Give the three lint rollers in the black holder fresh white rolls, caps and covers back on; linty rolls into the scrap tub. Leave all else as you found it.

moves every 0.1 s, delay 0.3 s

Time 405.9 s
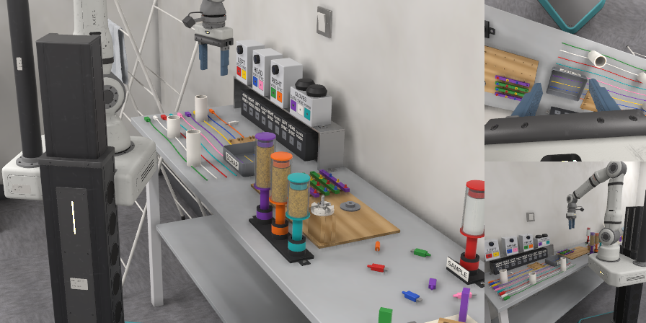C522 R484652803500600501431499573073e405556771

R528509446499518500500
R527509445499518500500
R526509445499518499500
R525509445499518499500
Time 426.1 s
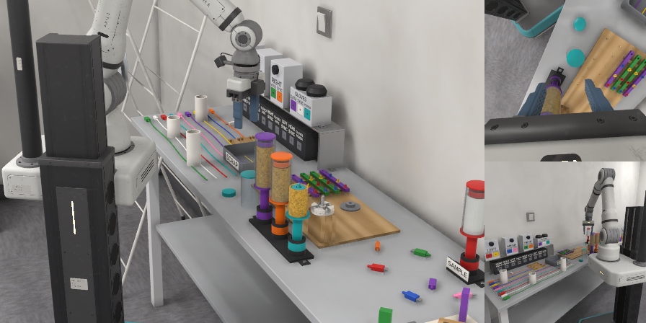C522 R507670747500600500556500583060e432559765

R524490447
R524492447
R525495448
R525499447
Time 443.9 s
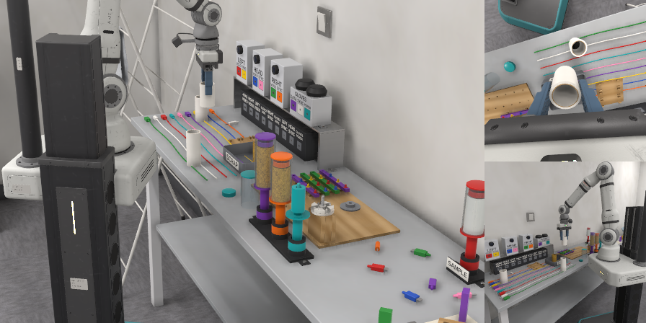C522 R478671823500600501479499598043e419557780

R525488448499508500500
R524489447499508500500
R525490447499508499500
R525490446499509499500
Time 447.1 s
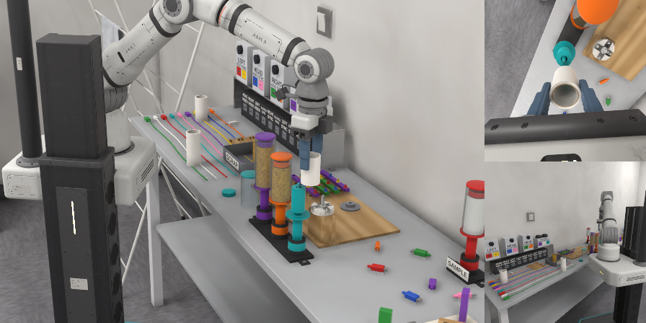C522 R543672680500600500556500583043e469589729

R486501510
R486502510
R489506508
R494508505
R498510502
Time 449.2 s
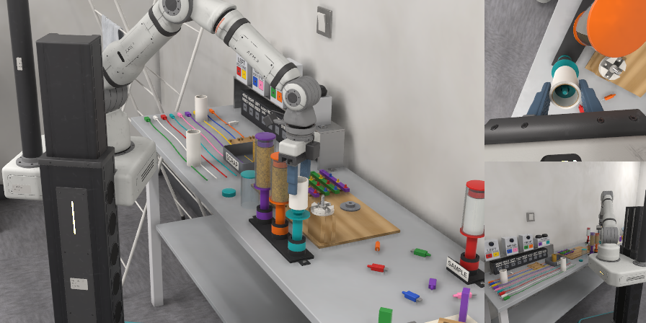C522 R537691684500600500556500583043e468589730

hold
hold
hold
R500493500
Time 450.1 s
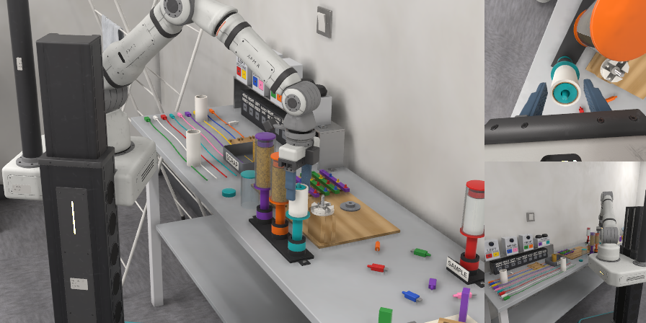C522 R537691684500600500556500583057e469589729

R484461537
R480470544
R478479549
R477485552
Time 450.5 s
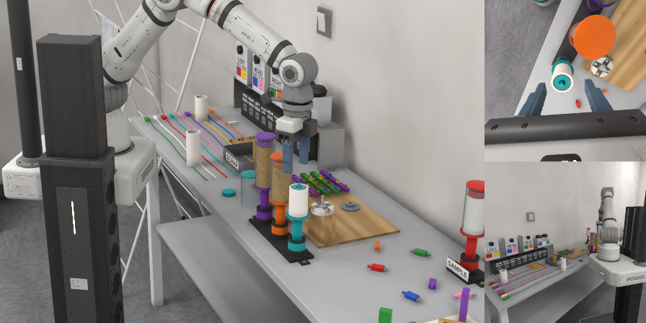C522 R535675689500600500556500583060e462581735

R476490554
R476493553
R475497553
R476499553
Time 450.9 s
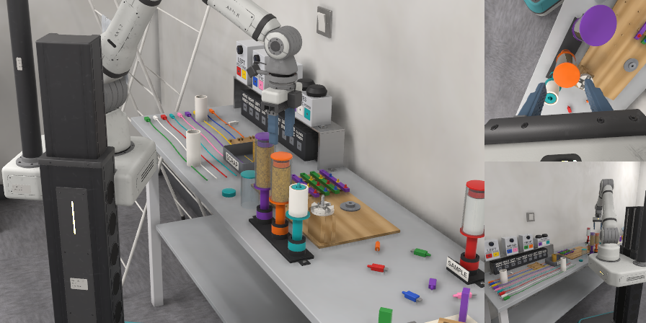C522 R526665708500600500556500583060e451569748

R476503554
R476506553
R476511552
R477516551
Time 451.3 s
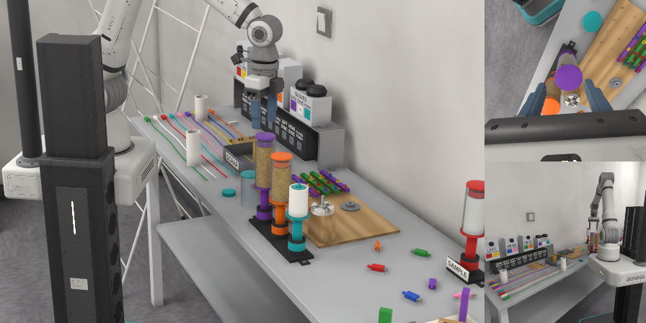C522 R516664729500600500556500583060e439562759

R478523548
R479529545
R482536540
R484542535
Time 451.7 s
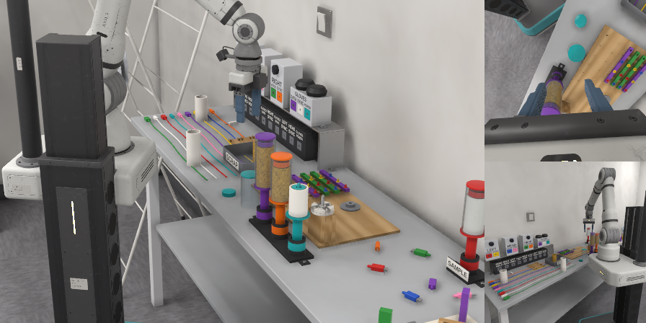C522 R506668750500600499556500583060e430559767

R487548529
R489552523500501500500
R492554517
R494555513
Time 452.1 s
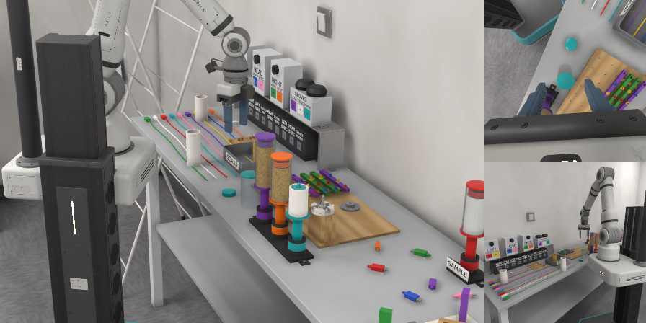C522 R498682766500600500556500583060e431559770

R496552508
R497547505
R499535502
R499523501
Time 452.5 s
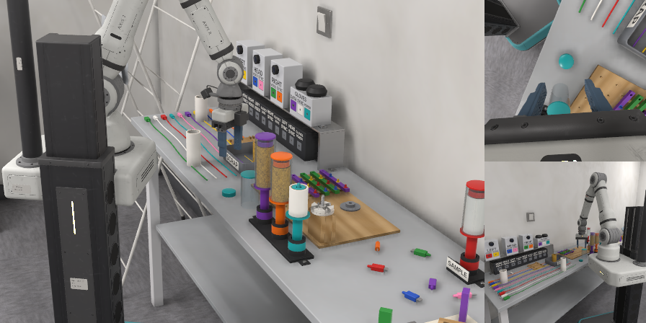C522 R495703774500600500557500582060e448565773

R500510500
hold
hold
hold
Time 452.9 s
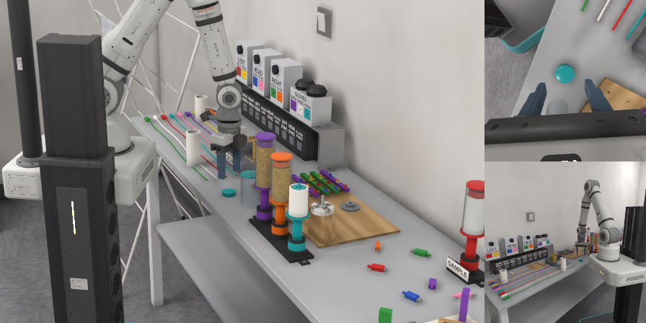C522 R494719776500600500557500582060e463573774

hold
R500505500
R499512500
R500523500
R500529500
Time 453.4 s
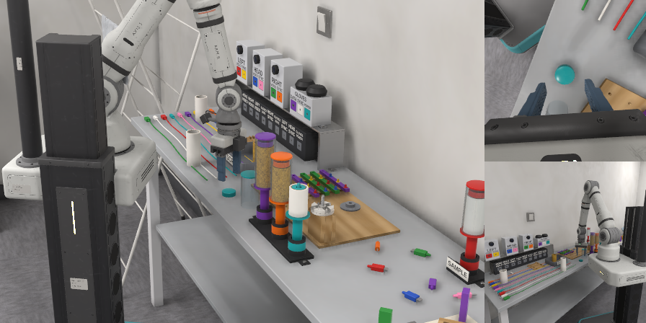C522 R494719776500600500557500582060e463573774

R500526499
R500518499500500500467
R500509500
R500504500
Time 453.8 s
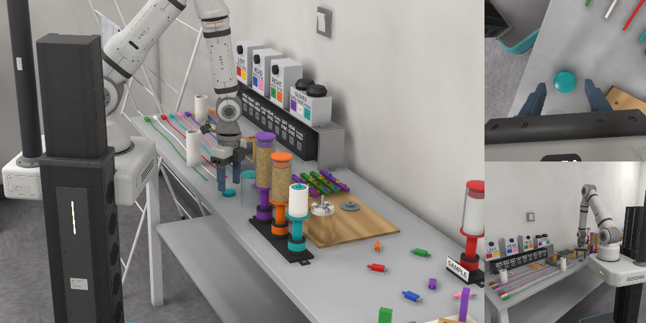C522 R494729776500600500557500582060e471579774

hold
hold
hold
hold
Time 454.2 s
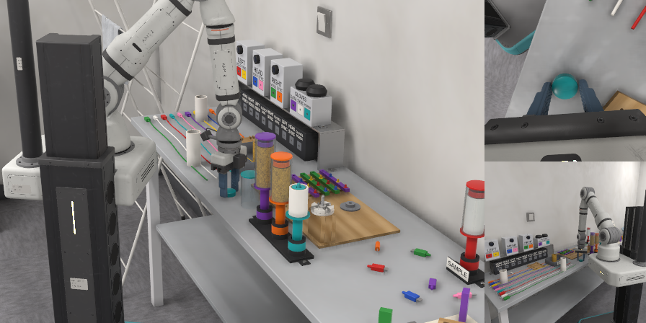C522 R494732775500600500557500582039e476583774

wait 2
R500494501
R500488501
R500478500
R500472500
R500474500
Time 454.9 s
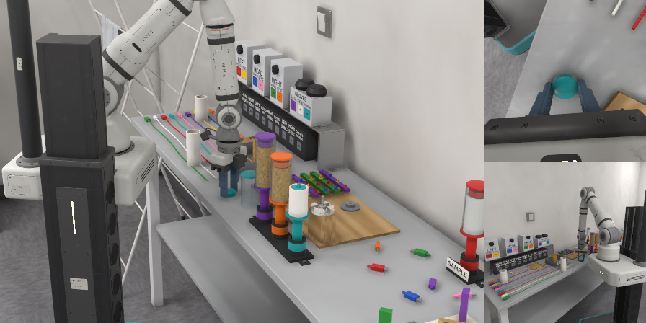C522 R494732775500600500557500582038e475582774

R500481500
R500491500
hold
hold
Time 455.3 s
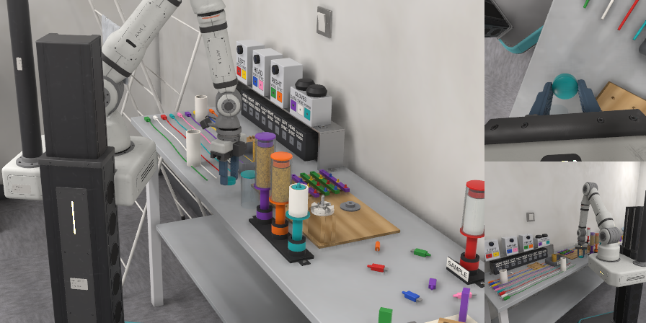C522 R494722775500600500557500582038e466575774

hold
R501493500
R501484500
R501469498
R501457496
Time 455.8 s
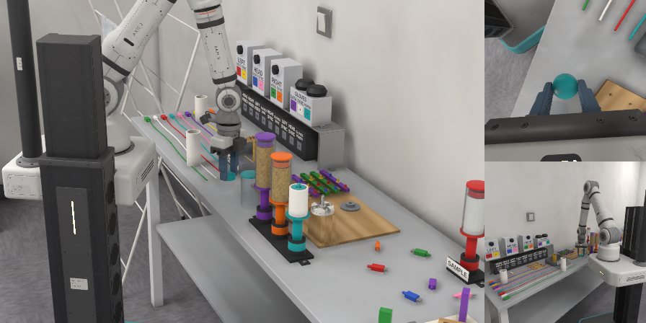C522 R494720775500600500557500582038e464573774

R504447493
R506444489
R509444483
R511446478
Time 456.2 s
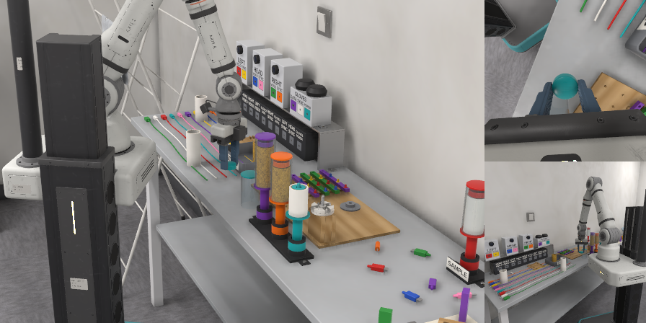C522 R494709775500600500556500583038e453567773

R515450471
R518455466
R521462460
R523468455500500500500
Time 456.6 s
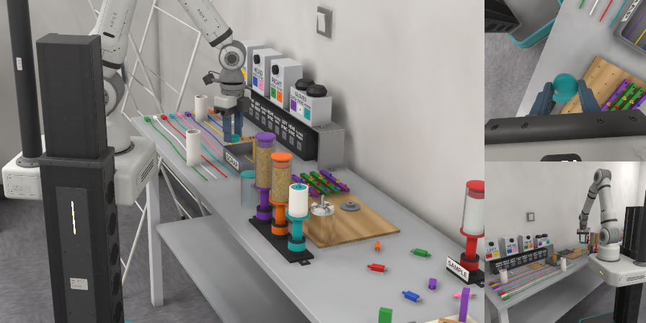C522 R497689770500600500557500582038e434560771

R525476451
R526482449
R526489447
R527493446
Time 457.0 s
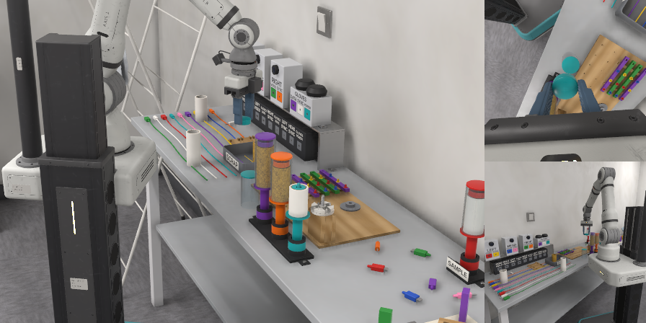C522 R505670753500600500557500582038e430559767

R527497446
R527499446
R527502446
R527504446
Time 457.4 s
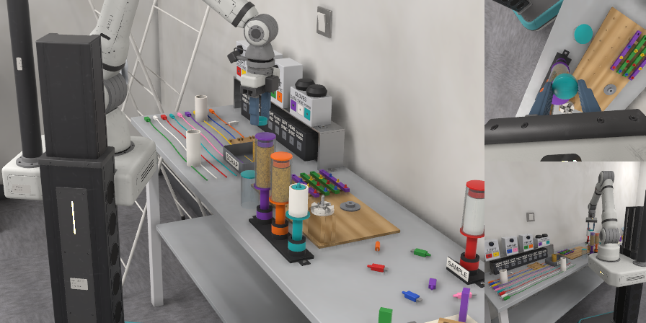C522 R516665732500600500557500582038e439562760

R527506446
R527508446
R527513447
R525518450
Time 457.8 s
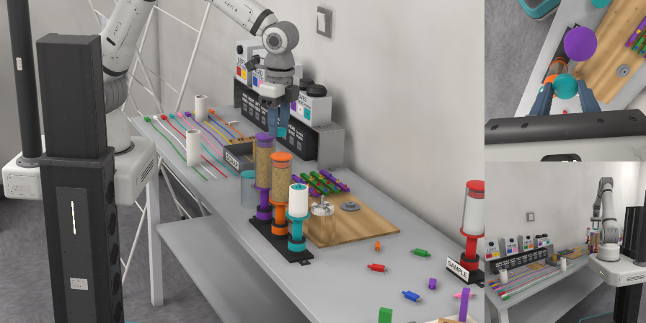C522 R527665711500600500557500582038e451569749

R521526457
R517531467
R510529480
R505520492
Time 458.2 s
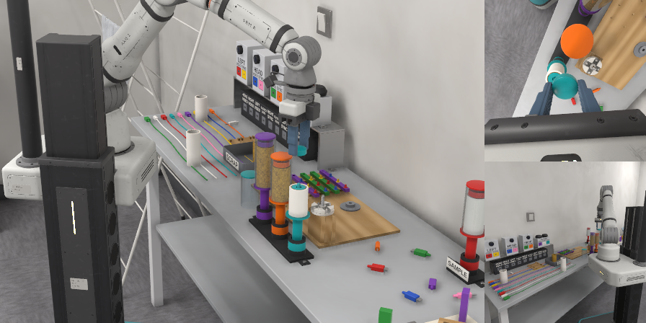C522 R538670690499600500557500582038e463581736

R501510499
hold
hold
hold
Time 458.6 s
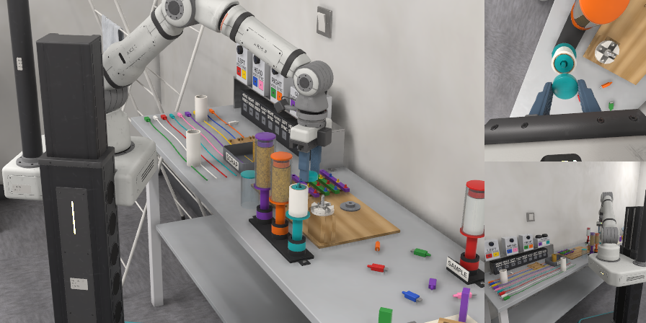C522 R543680680500600500557500582038e470591729

R496500503
R492500506
R489500508
R488501509
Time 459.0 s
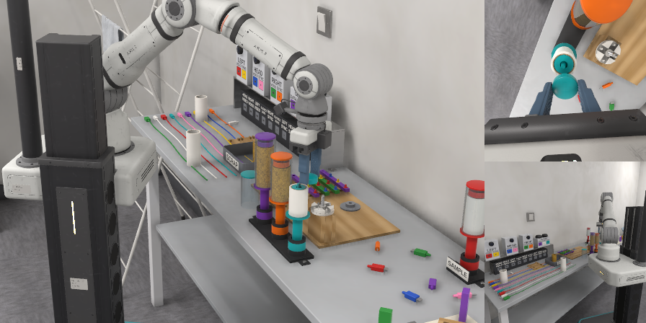C522 R543681680500600500557500582038e470591729

R490504507
R494505505
R497506502
R499506501
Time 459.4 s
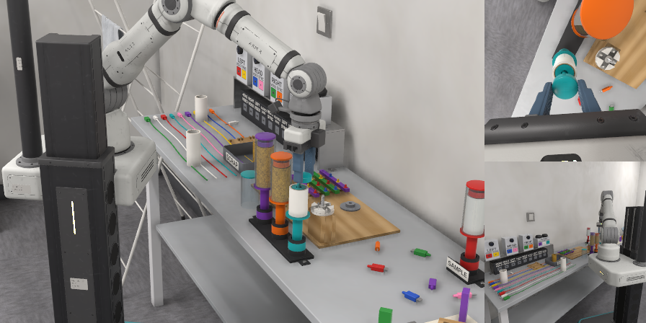C522 R539682683500600500557500582038e468588730

R500506500
R500505500
hold
hold
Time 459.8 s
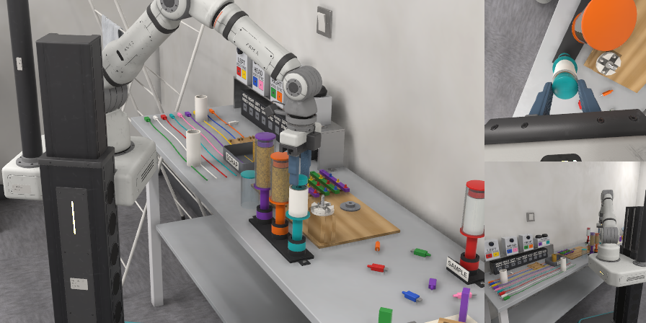C522 R537684684500600500557500582038e467587731

hold
R500502500
R500504500
R500506500
R500506500
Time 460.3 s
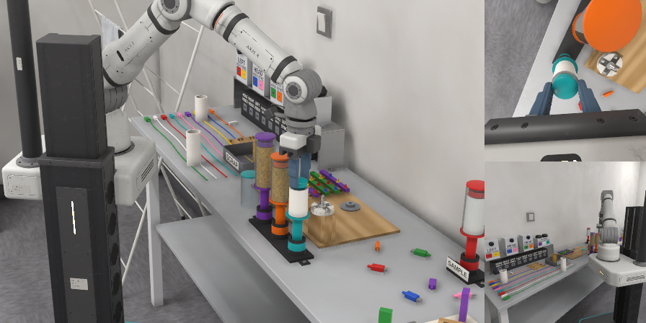C522 R537685684500600500557500582038e467587730

R500508501
R500510501
hold
hold
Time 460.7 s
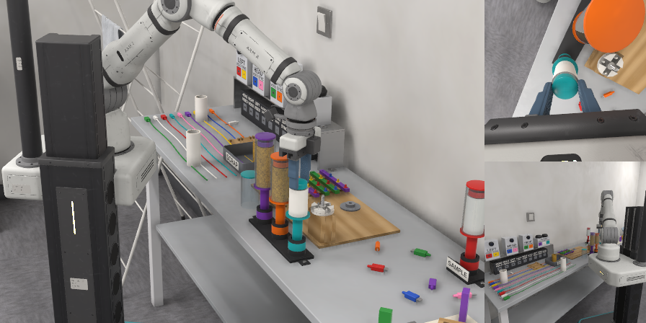C522 R537686684500600500557500582038e468588730

R500507501
R500504501
R500501501
R500498501
R500497501
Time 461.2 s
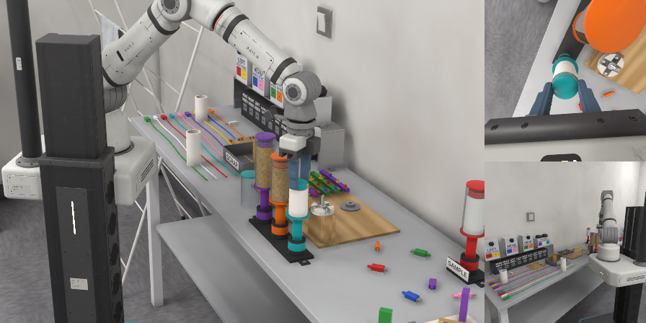C522 R537686684500600499557500582038e468588730

hold
hold
hold
hold
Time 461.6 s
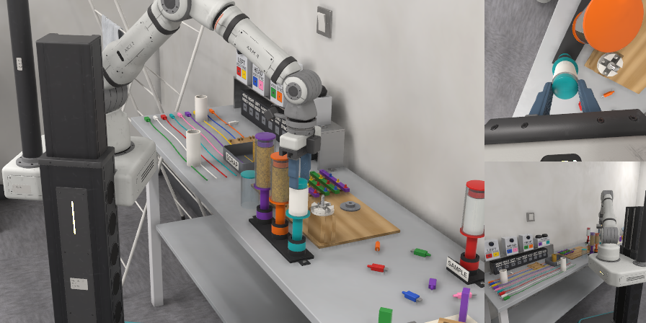C522 R537686684500600500557500582038e467587730

hold
R500499500
R500498500501500500510
hold
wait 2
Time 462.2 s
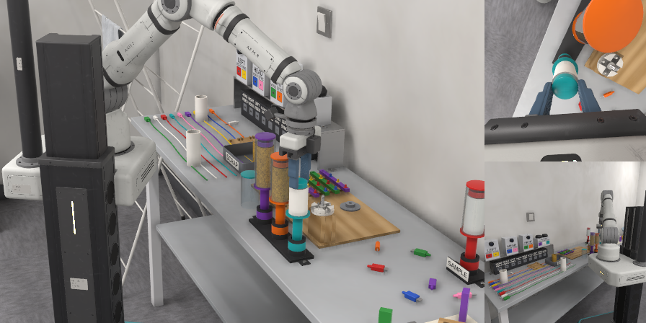C522 R537686684500600500557500582038e467587731

hold
R500496500
R500492500
R500489501
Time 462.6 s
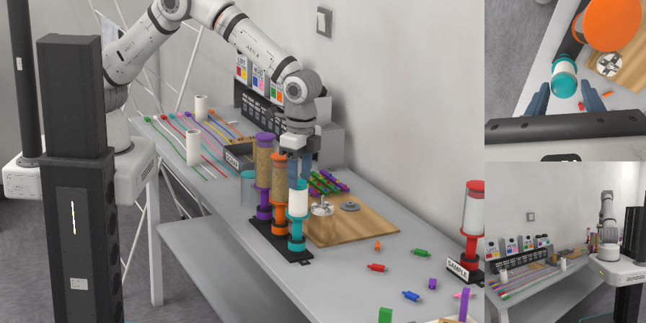C522 R537685684500600500557500582048e467587730

R499490501
hold
R500498500
hold
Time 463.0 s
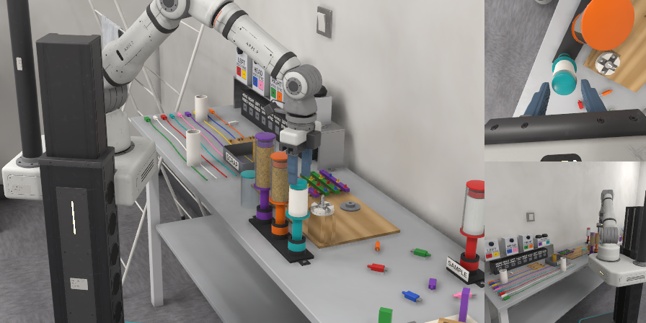C522 R537682684500600500557500582048e467586731

R500500500500500500467
hold
hold
hold
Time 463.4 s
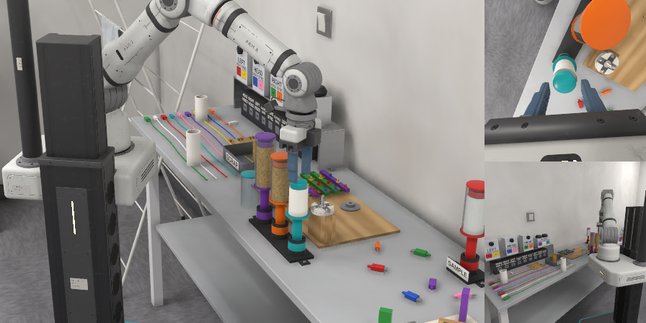C522 R537681684500600500557500582048e466586731

hold
hold
hold
hold
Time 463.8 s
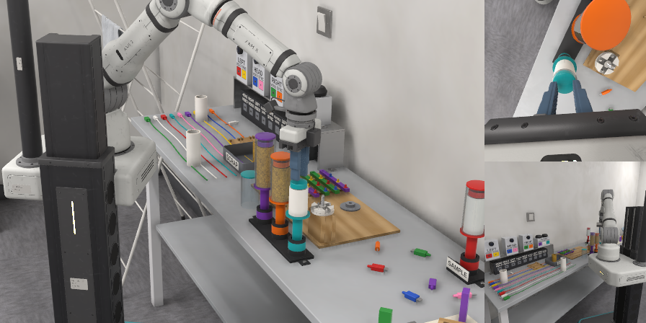C522 R537681684500600500557500582019e466586731

R500501500
R500505500
R500509500
R500512501
R500512501
R500516501
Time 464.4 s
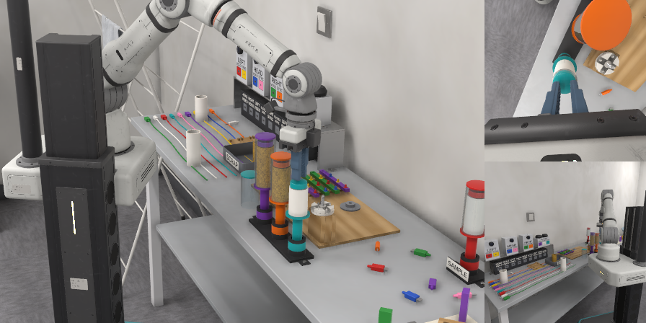C522 R537682684500600500557500582015e466586731

R500518501
R500517501
hold
hold
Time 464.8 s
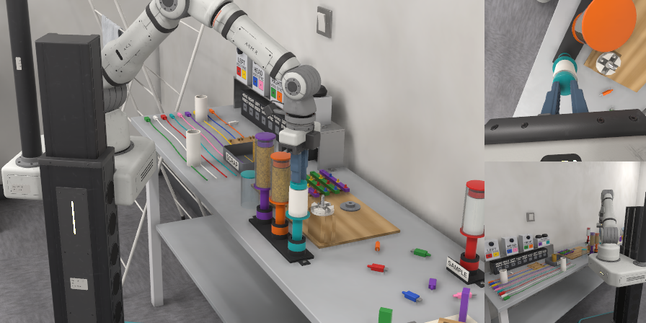C522 R537683684501600499557500582015e467586731

R500511501
R500503501501499500540
R499488504501499500540
R497473509501500500540
R493462522500500500540
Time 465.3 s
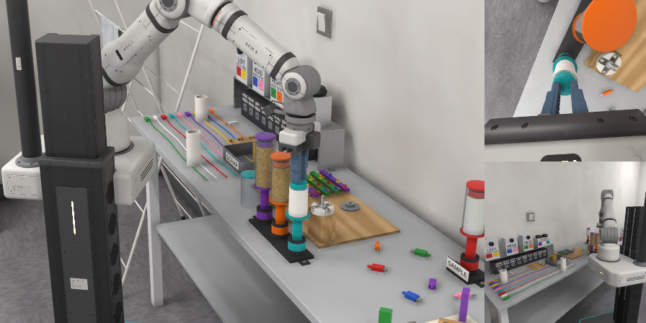C522 R537683684500600499557501582015e467587731

R487464536500500500539
R484470547
R481476550
R481481552
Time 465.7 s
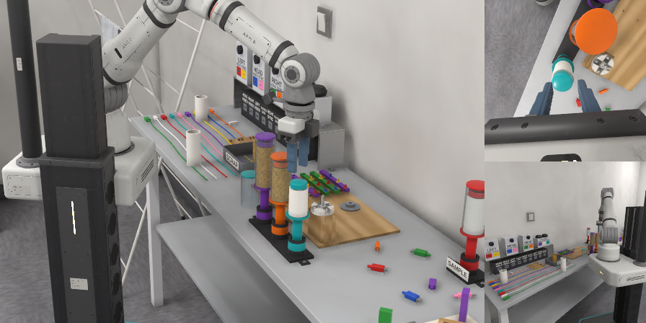C522 R536675688500600500556500583043e463582735

R481485553
R480487554
R480490554
R480495554
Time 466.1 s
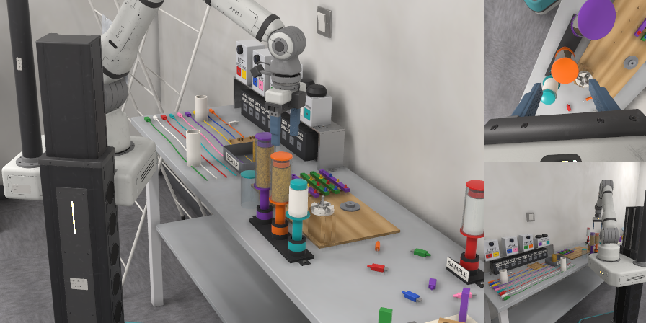C522 R528665707500600499556500583073e452570747

R480501554
R481511553
R482520550
R484532543
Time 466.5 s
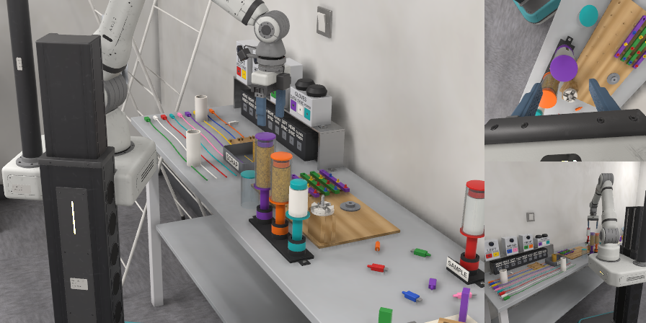C522 R520661729500600499556500583073e441563758

R487541535
R490550526
R493553518
R495552511
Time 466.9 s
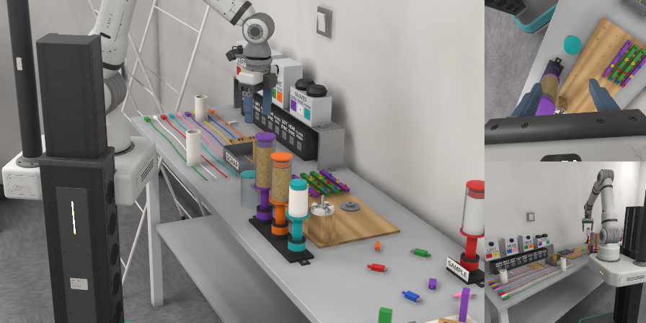C522 R513668748500600499556500583073e436560765

R497547506
R499535503
R500522501500500500500
R500510500
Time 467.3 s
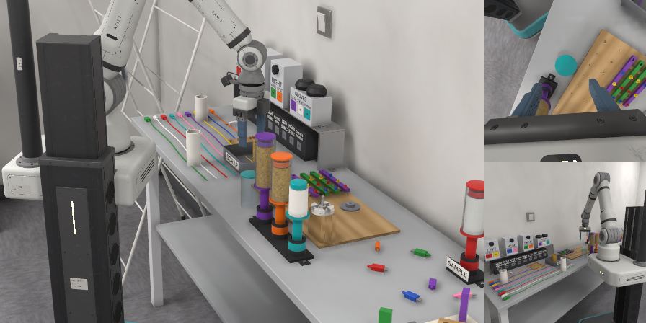C522 R509689757500600500556500583073e445564766

hold
hold
hold
R500504500
